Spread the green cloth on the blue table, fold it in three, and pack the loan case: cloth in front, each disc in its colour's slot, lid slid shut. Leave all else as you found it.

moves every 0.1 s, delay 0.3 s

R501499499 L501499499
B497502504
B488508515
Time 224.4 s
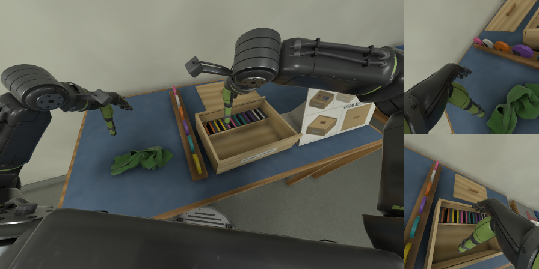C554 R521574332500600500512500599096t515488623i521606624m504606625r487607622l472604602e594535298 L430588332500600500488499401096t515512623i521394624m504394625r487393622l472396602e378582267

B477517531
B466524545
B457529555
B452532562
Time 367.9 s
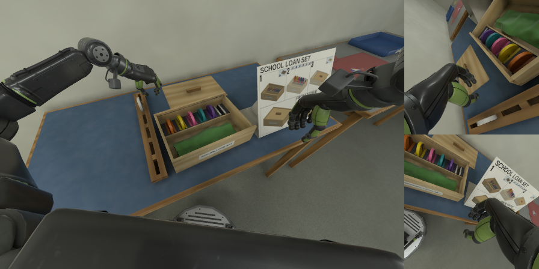C554 R567572306502598479490521597034t515523624i521571625m504571625r487572622l472574609e631544255 L436592377488596526409500459024t515473624i524433625m506434625r490460566l479461560e384553292

L471502509e500500500
L484501505501500500500
hold
hold
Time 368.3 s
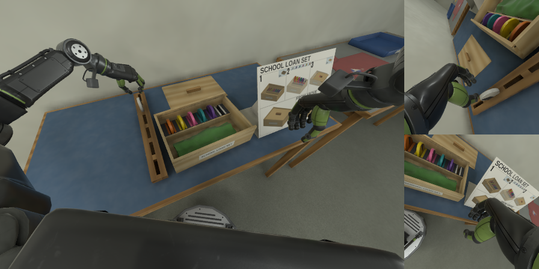C554 R567572306502598479490521597034t515523624i521571625m504571625r487572622l472574609e631544255 L421595382488595527408500460025t515473624i524433625m506433625r490460566l479461560e383554290

hold
hold
hold
hold
hold
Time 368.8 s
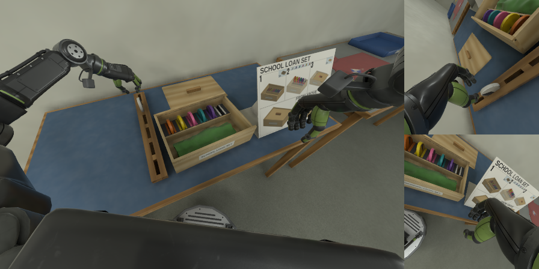C554 R567572306502598479491521597034t515523624i521571625m504571625r487572622l472574609e631544255 L420595382488595528408500460025t515473624i524433625m506433625r490460566l479461560e383554290

hold
L502505499
L502512500t500499500m500501500
L502521501t501494499i499502500m500503499r500500499l500500499
L502527502t500497500i499503500m500503500r499500500l501500500
L502527501t500495499i499502500m500502499
L501522500t500501500i500502500m500501500r500500501l500500501
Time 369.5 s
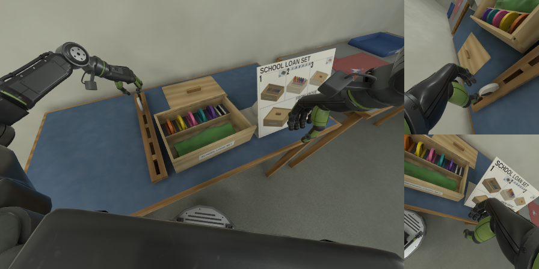C554 R567572306502598479491521597034t515523624i521571625m504571625r487572622l472574609e631544255 L420600383488595528408500460023t515472624i524433625m506434625r490460566l479461560e383556290

L500515499t500495498i500502499m500503499r500500499l500500499
L500509499t500502500i500499500m500499500r501500500l500500499
Lt500496500i500502500m500501500r500500499
L501500499t501491498i500504499m500503499r500500497l500500498
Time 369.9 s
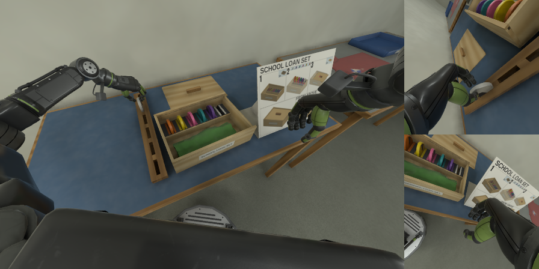C554 R567572306502598479490521597034t515523624i521571625m504571625r487572622l472574609e631544255 L421611383488595528408500460017t515468624i523437625m506436625r490460566l479461560e384560290

Lt500499501i500503500m500503501r500500501l500500501
Lt500500501i500503501m500503501
Lt500501500i500499500m500499500r500500502
Lt501490497i499505499m500504498r500500498l500500498
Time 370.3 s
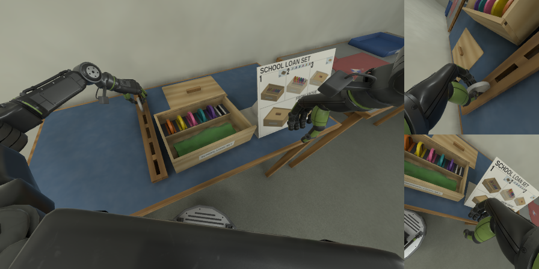C554 R567572306502598479490521597034t515523624i521571625m504571625r487572622l472574609e631544255 L421612383488595528408500460010t515463623i523439625m506438624r490460564l478461558e384560291

Lt502482494i499508497m500508497r500500497l501500497
Lt502483494i499509497m500509497r500500497
Li499509497r500500497l501499497
Lt501484494r500500497
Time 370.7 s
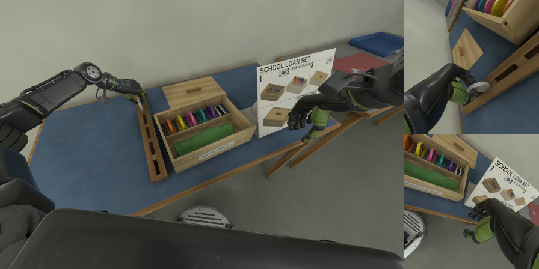C554 R567572306502598479490521597034t515523624i521571625m504571625r487572622l472574609e631544255 L421612383488595528408500460008t515463623i523440625m506439624r490460565l478461559e384560291

Lr500500497l500500498
Lr500500497l500500498
hold
L500498499r500499497l500499498
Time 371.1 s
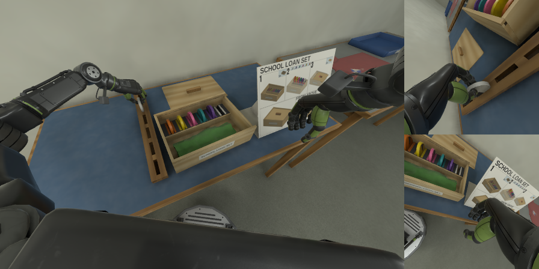C554 R567572306502598479490521597034t515523624i521571625m504571625r487572622l472574609e631544255 L421612383488595528408500460007t516462623i524440625m507440625r490460559l479460554e384560290

L500494499
L500488499
L502477499m499508496r499499499l500499499
L504467498e499487501
L507457498e500483502
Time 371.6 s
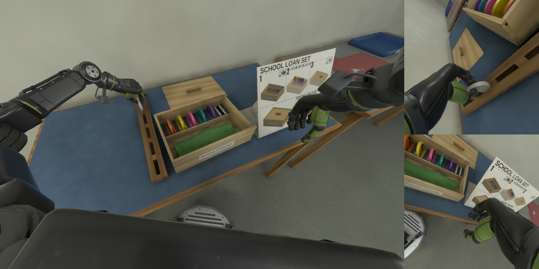C554 R567572306502598479490521597034t515523624i521571625m504571625r487572622l472574609e631544255 L421610383488595528408500460007t515462623i524440625m507440625r491459557l479459552e384560290

L511452497r500498499e502483505
L521456497
L531466496499499500500
L544479495
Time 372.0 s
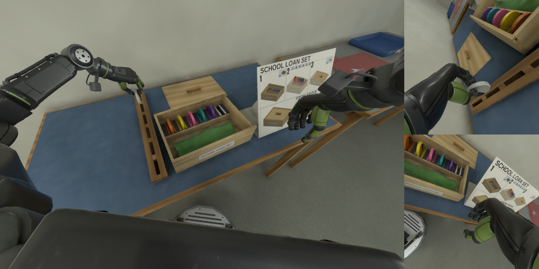C554 R567572306502598479491521597034t515523624i521571625m504571625r487572622l472574609e631544255 L425590383488595528408500460007t515462623i524440625m506440624r490457556l478458551e384553291

L554491493
L561498493499500500500e518495519
L562500493499499499500e521495521
L563501492e524497522
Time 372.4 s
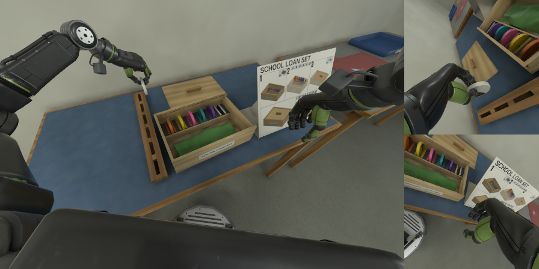C554 R567572306502598479490521597034t515523624i521571625m504571625r487572622l472574609e631544255 L445583381488596527409500459007t515462623i524440625m506440624r490457556l478458551e388550296

L563502491e529497524
L562500492500500499500e532496524
L562501493499499499500e535496523
L562501493e540495523
